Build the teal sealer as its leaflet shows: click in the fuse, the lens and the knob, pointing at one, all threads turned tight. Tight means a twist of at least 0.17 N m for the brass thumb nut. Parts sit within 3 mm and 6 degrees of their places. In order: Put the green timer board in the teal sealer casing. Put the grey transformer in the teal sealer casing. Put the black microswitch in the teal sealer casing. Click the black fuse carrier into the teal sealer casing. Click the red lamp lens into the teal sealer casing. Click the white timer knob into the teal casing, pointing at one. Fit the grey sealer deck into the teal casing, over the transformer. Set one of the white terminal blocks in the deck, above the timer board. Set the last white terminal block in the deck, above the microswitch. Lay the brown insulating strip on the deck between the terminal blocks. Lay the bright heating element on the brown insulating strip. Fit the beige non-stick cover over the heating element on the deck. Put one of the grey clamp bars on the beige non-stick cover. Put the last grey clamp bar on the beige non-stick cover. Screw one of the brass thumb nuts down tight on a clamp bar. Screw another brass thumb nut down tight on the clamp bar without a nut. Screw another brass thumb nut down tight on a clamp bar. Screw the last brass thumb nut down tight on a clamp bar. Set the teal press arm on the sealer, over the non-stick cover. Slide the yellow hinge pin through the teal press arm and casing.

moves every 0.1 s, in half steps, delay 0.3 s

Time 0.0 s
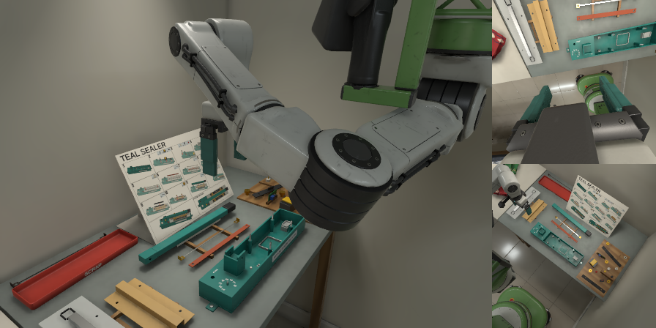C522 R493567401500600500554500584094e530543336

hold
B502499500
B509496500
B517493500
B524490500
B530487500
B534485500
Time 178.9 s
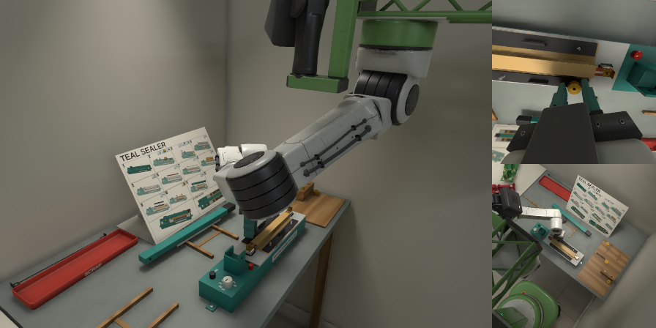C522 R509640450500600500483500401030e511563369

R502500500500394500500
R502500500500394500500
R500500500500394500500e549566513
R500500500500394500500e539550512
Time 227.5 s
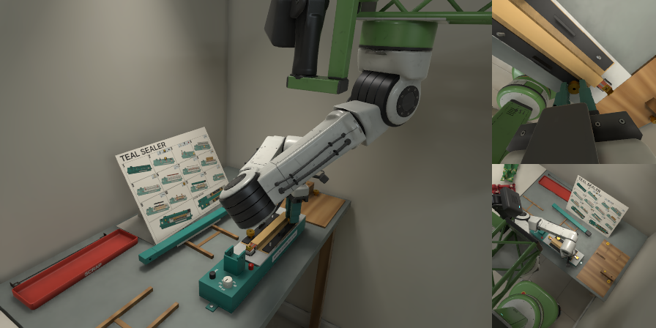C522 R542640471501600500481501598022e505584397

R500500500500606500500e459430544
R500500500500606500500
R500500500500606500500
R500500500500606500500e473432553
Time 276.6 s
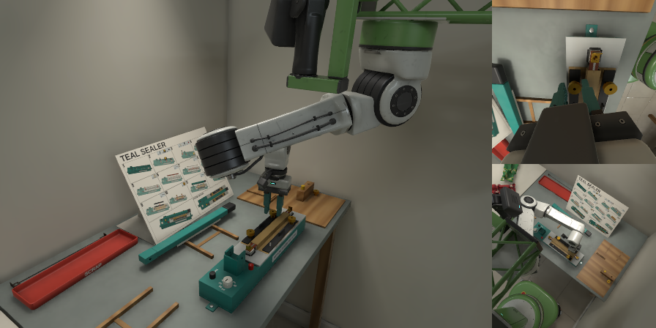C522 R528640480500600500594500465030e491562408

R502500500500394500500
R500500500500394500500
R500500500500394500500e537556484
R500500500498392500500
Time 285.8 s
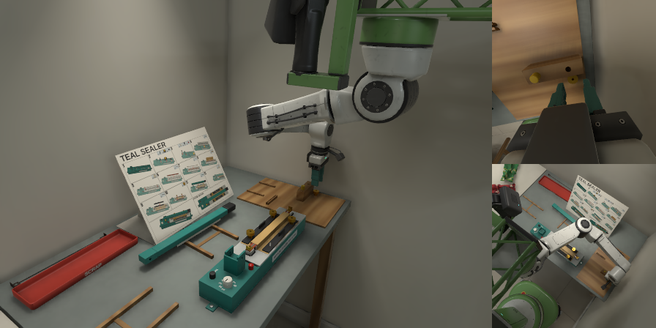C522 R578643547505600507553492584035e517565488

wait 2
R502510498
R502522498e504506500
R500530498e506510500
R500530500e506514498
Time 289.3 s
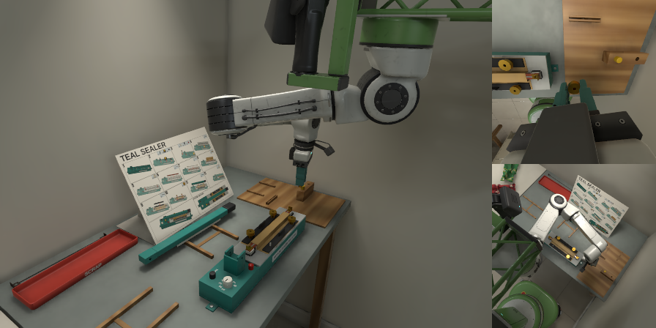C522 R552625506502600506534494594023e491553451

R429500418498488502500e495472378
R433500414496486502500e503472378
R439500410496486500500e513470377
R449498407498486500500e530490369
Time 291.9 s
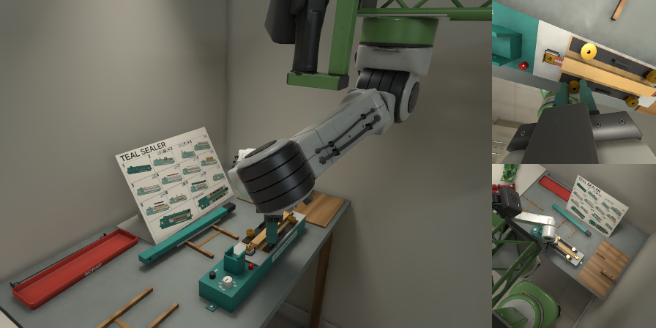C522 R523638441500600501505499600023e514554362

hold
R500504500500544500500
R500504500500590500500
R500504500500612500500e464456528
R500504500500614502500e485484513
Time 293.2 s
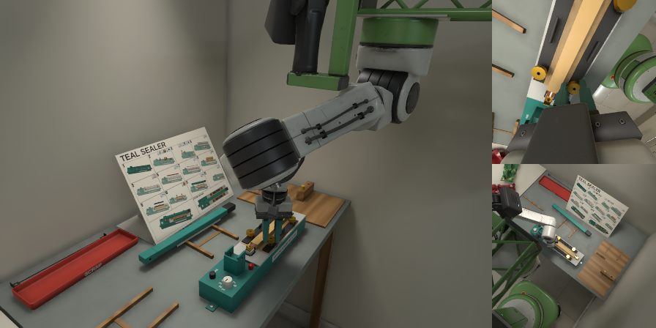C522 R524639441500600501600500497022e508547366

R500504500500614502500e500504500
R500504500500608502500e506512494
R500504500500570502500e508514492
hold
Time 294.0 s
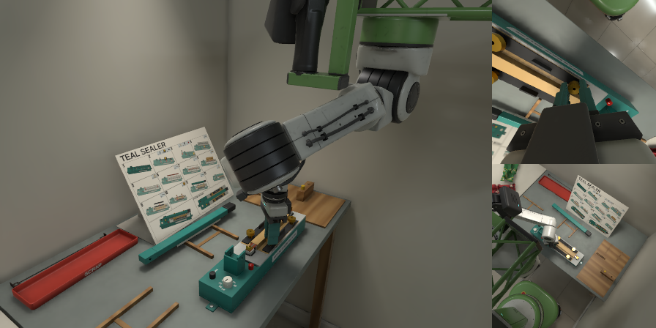C522 R524639441500600500520500402022e509548366

R500504500502612500500e502500496
R500504500502614500500e502502500
R500504500500614502500e498500500
R500504500500614502500e500504500
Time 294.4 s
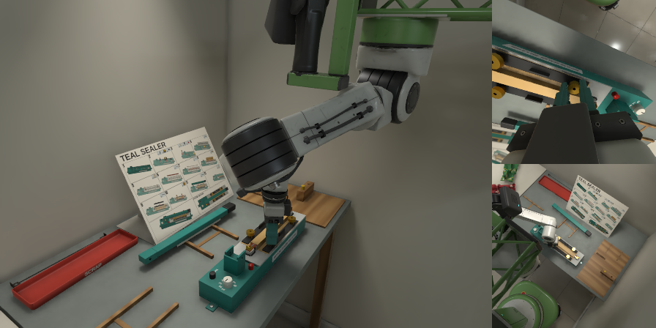C522 R524639441500600500488500401022e508547367

R500504500500614502500e498500502
R500504500500606500510e500502498
R500504500500568500508e504508496
R500504500500528500500
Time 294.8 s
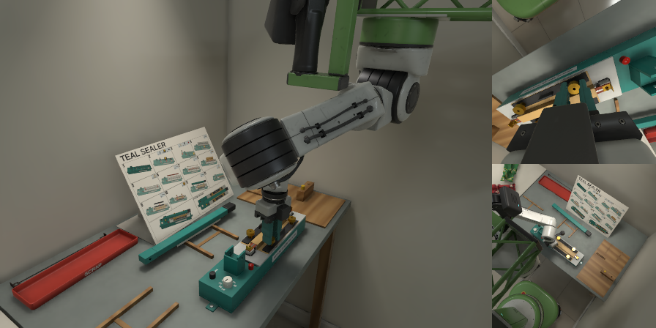C522 R524639441500600501419500441022e508547367

hold
hold
hold
hold
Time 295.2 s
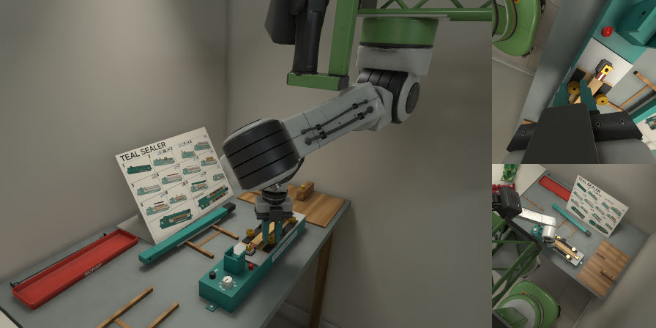C522 R524640441500600501401500488028e508548366

hold
R500498500500456500500
R500498500500412500500e544556468
R500500500500394500500
R500500502500394500500e556572473
R500500500500394500500
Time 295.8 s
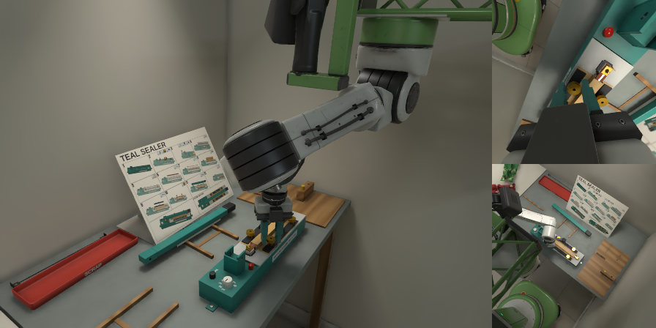C522 R523640441500600501403501477030e510549365

R502500500500394500500
R502500500500394500500e561572492
R500500500500394498500
R500498500500394498500e564572504
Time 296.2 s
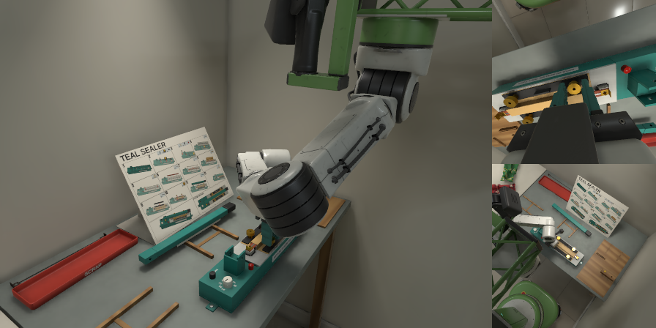C522 R523640441500600501447501415030e522564359

R500500500498394500500
R502500500498394500500e563570516
R500500500498394500500e543546513
R500500500500394500500e518518507
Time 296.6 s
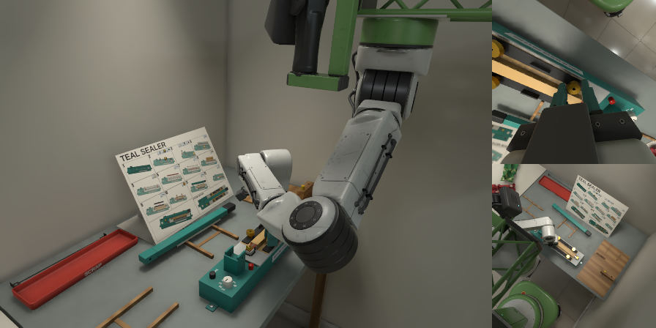C522 R523640441501600502523501403030e535579358

R500500500500394498500e506506506
R500498500500394498500e504504502
R500498500500400500500e500500502
R500500500500436500500
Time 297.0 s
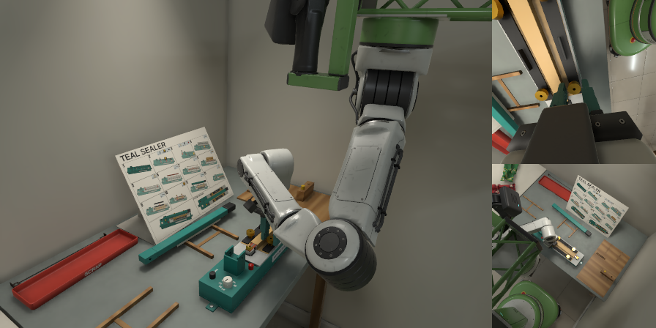C522 R523640441500600501585501447030e544589360

hold
hold
hold
R500500500500456500500e488490497
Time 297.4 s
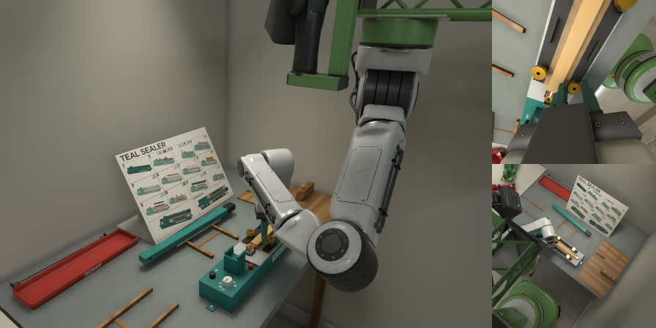C522 R523640441500600501599500510030e545590361

R500500500500412498500e494494500
R502498500500396498500e502502504
R502498500500394498500e504504502
R500500500500394500500e498500502
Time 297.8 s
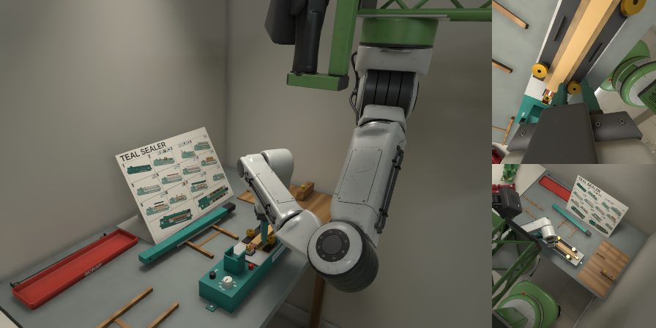C522 R523640441500600501597500523030e544589361

R500500500500392500500e496498502
R500500500500392498500e496496504
R500500500500394498500e498498500
R500498500500394498500e498498500
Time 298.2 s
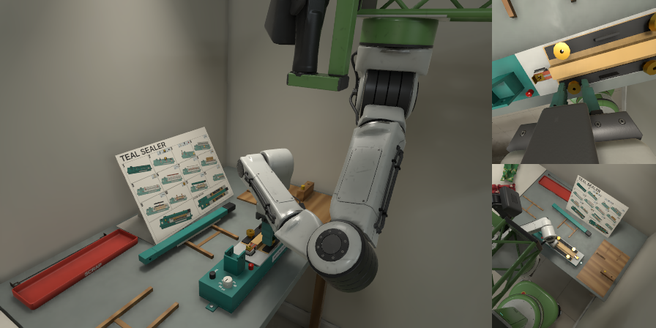C522 R523640441500600501553499585030e545589361

R502498500500394498500e504504502
R500498500500392500500e506504502
R500500500500400500484e504504502
R500500500500436500500e500500500
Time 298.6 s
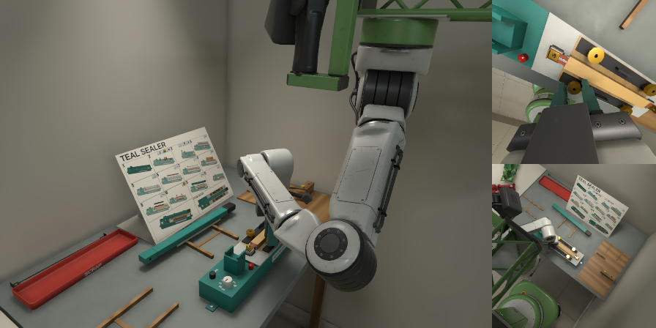C522 R523640441500600501478499597030e544589361

hold
hold
hold
hold
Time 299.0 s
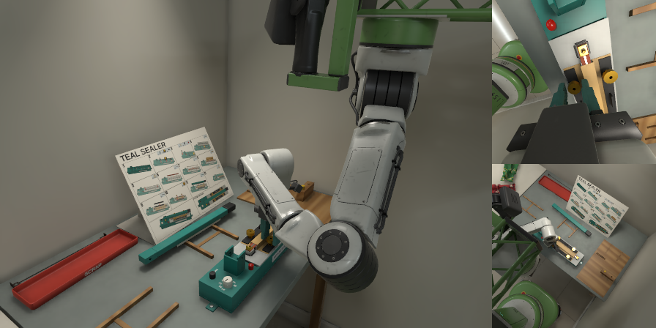C522 R524639441500600501422499563030e545590361

hold
R500500500500546500500
R500500500500592500500
R500500500500612500500
R500500500500612502500
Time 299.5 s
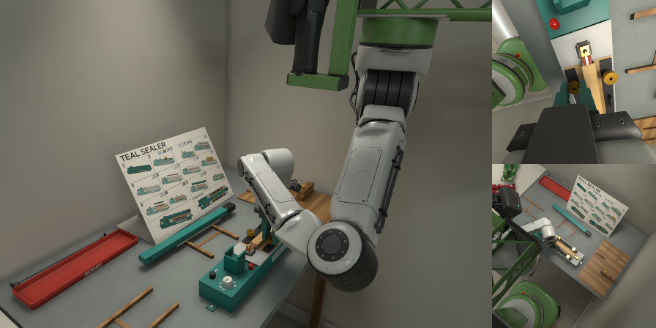C522 R524639441500600501424499565022e545590361

R500500500500612502500
R500500500500612502500
R500500500500612502500e433422514
R500500500500612502500
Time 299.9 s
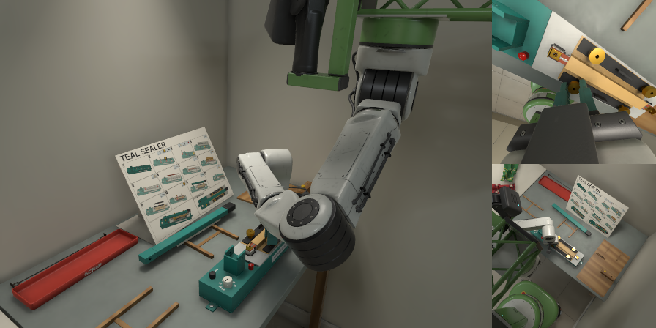C522 R524639441500600501494499600022e532576358

R500500500500612502500
R500500500500612502500
R500500500500612502500
R500500500500612502500e469460524
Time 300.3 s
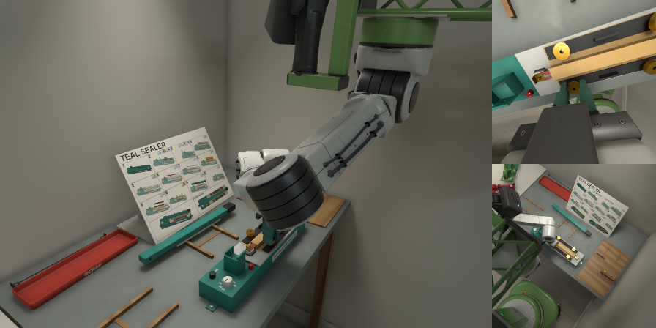C522 R524639441500600501569499572022e518560361

R500500500500612502500e489488509
R500500500500606502500e502506500
R500500500500568502500e506510494
hold
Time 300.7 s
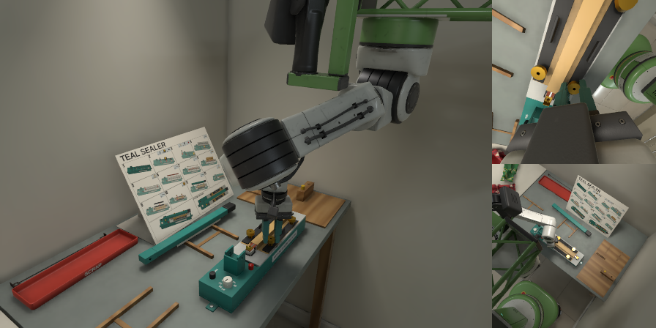C522 R524639441501600501600499498022e508547366

hold
hold
R500500500502546502500e500496500
R500500500502592502500e498494502
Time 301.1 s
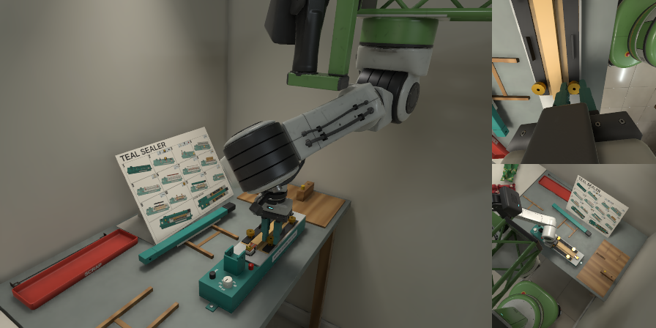C522 R524640441501600500591500459022e509548366

R500500500500612502500e498498500
R500500500500612502500e504508498
R500500500500612502500e498498502
R500500500502612502500e498494504
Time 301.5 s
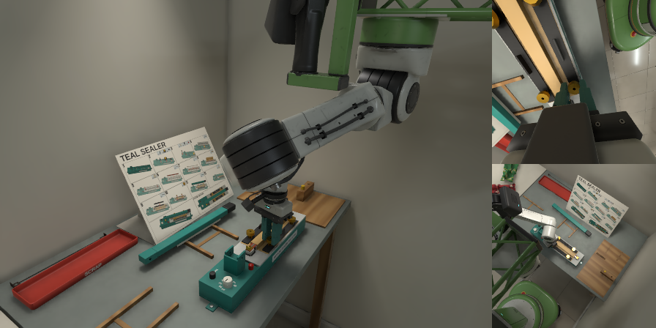C522 R524640441500600501566500425022e508547366

R500500500502614500500e504502498
R500500500500614500500e502504496
R500500500502612500500e502500500
R500500500502612502500e502500502
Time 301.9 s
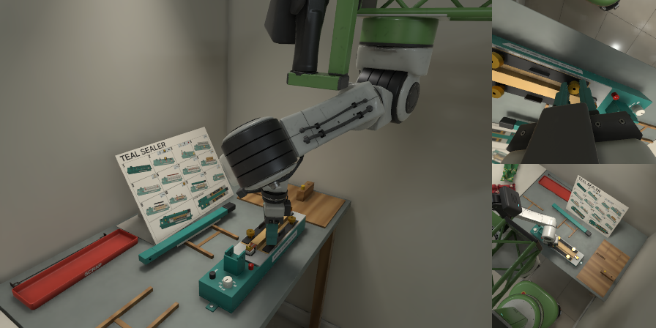C522 R524640441500600501489501401022e508547367

R500500500502612502500e500498504
R500500500500604500510e500500498
R500500500500566500508
R500500500500526500500
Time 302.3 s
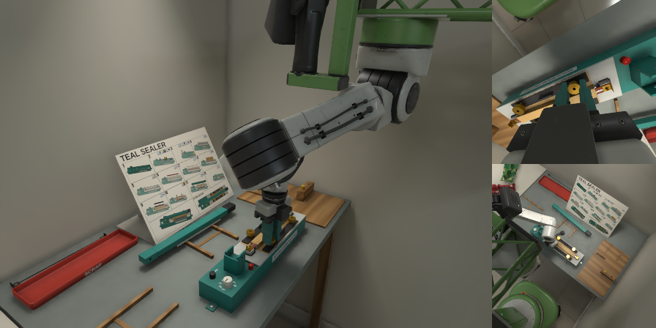C522 R524640441500600501419501441022e508547366

Re500500498
hold
hold
hold
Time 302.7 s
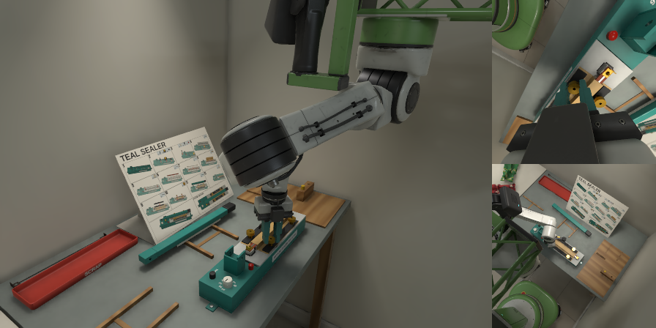C522 R523640441500600501403501477024e508546367

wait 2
R500500502500456500500
R500500502500412500500e542558470
R500498500500394500500
R502498500500394500500e556570471
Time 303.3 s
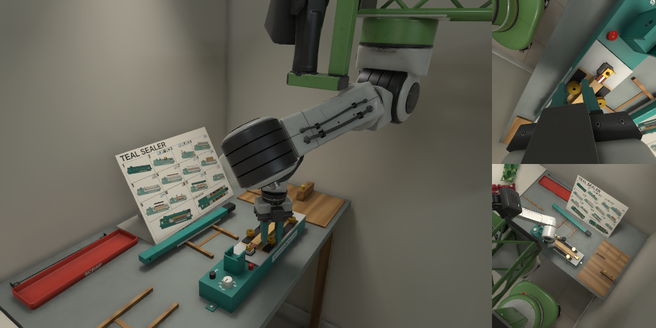C522 R523640441500600501403501474030e508547367

R502500498500394500500
R500500500500394500500e559572483
R500500500498394498500
R500500500498394498500e560572497
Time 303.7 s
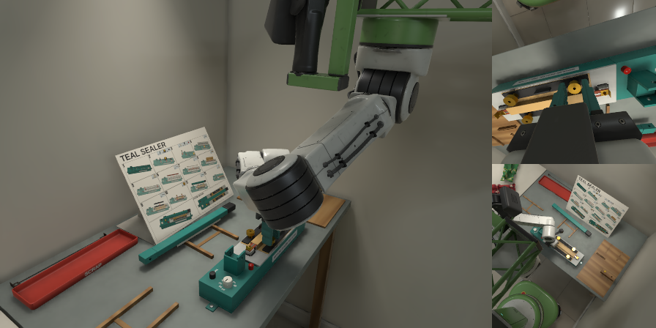C522 R524640441500600501449501414030e518560361

R500500500498394500500
R502500500500394500500
R500500500500394500500e567570512
R500500500500394500500e553556515
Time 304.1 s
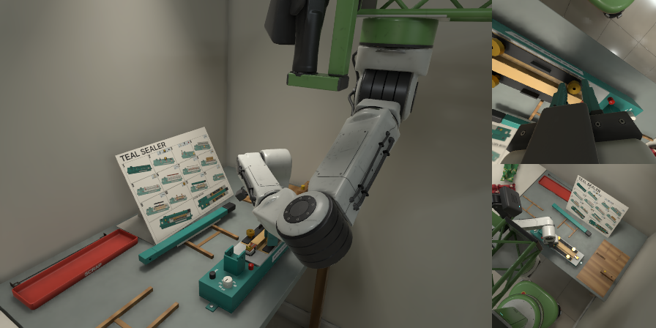C522 R523640441501600501525501403030e531575358

R500500500498394500500e523526509
R500500500498394498500e502504504
R500500500500394498500e496498500
R500500500500400500500e496498500
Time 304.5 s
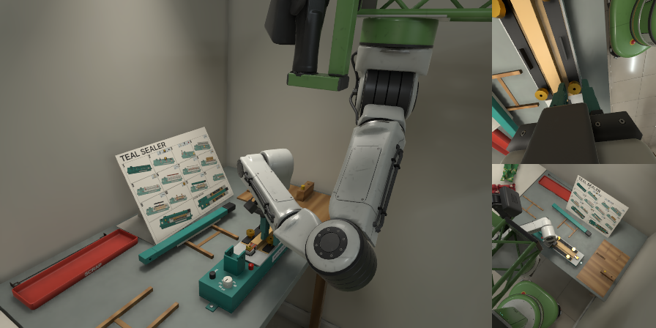C522 R524640441500600501586501449030e544589360

R500498500500436500500
Re498498500
R502500500
hold
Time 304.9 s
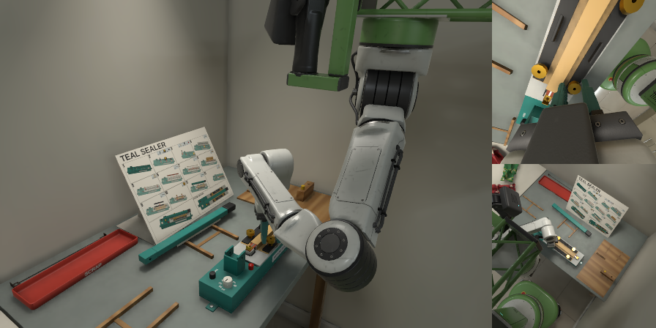C522 R523640441500600501598500519030e544589361

R500500500500492500500
R500500500500456500500e504504502
R500500500500418498500e500500502
R500500500500398498500e498498500
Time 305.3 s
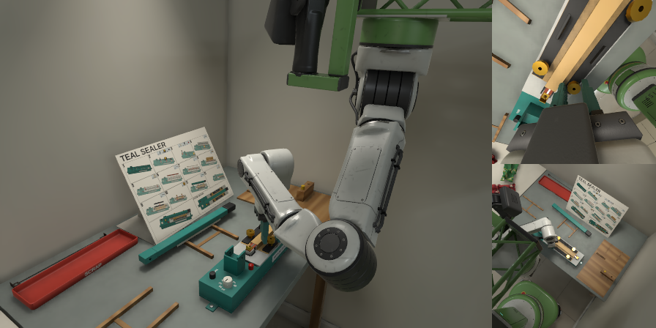C522 R524640441500600501597500524030e544589360

R500500500500394500500e498496500
R500498500500394500500e496496502
R500498500500394498500e498498500
R500500500500392498500e504506502
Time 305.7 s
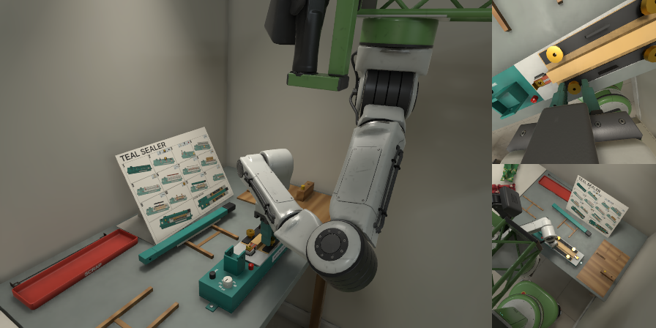C522 R523640441500600501567499574030e544589361

R500500500500392498500e504504502
R500500500500394498500e502502502
R500500500500394500500e498498500
R502500500500392500500e498498500
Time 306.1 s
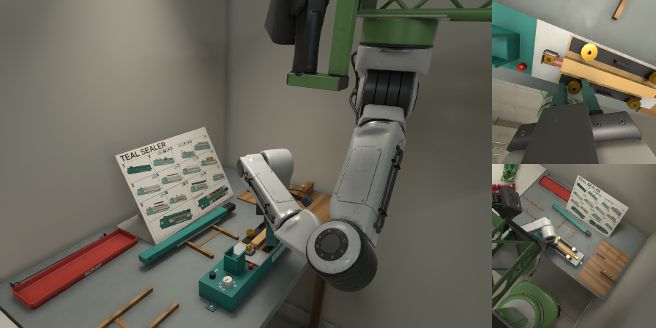C522 R523640441500600501495499600030e544589361

R502498500500400498484e500500500
R500498500500438498500e500500500
R500500500500476500500
R500500500
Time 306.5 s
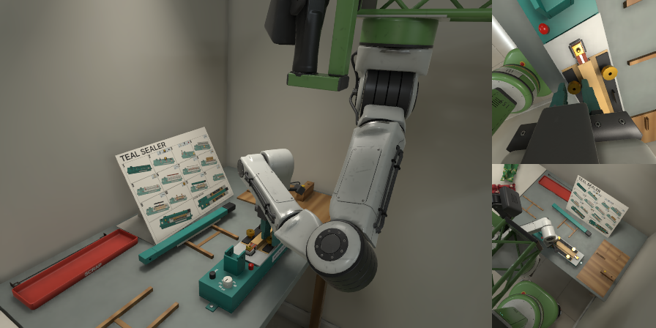C522 R524640441500600501426499567030e544589361

hold
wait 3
R500500500500544500490
R500500500500588500500
R500500500500606502500
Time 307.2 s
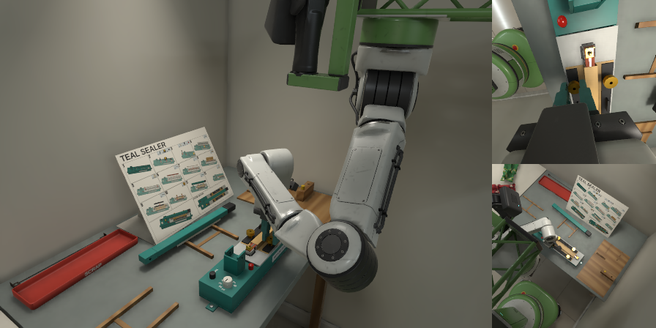C522 R524640441500600501415500552022e545590361

R500500500500606502500e430426494
R500500500500608502500
R500500500500608502500
R500500500500606502500
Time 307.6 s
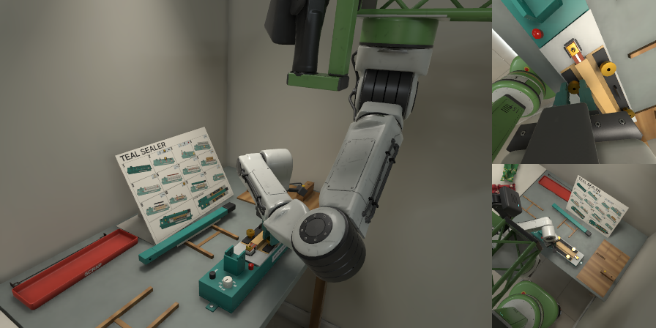C522 R524640441500600501451499587022e536580359

R500500500500606502500
R500500500500606502500
R500500500500606502500e442428529
R500500500500608502500
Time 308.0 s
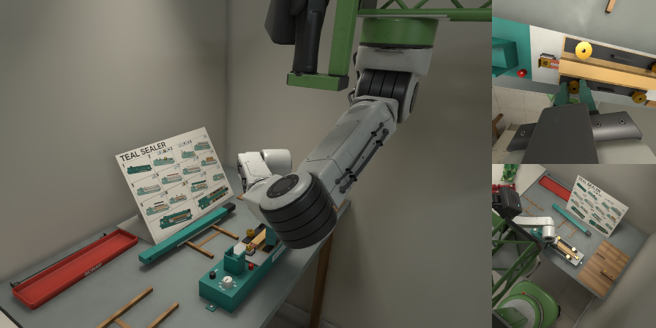C522 R524640441500600501527499596022e522565359

R500500500500608502500e462450528
R500500500500606502500e487484511
R500500500500598502500e494494508
R500500500500564502500
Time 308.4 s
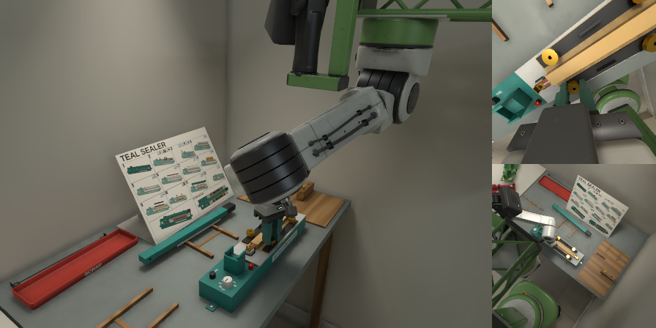C522 R524640441500600501587499549022e510550365

hold
hold
hold
R500500502500544500500e508514492
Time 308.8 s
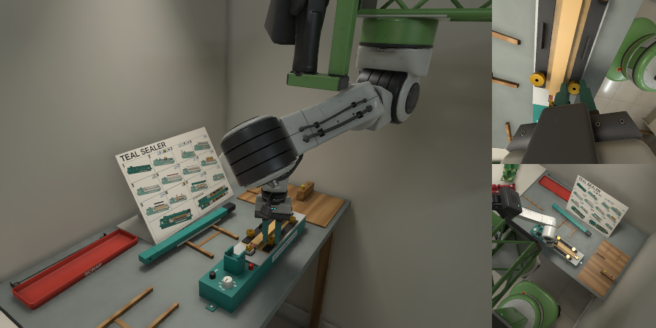C522 R524640441501600501599500485022e507546367

R500500502500588502500e506512494
R500500500502604502500e504504498
R500500500502606502500e504502496
R500500500502608502500e504504500
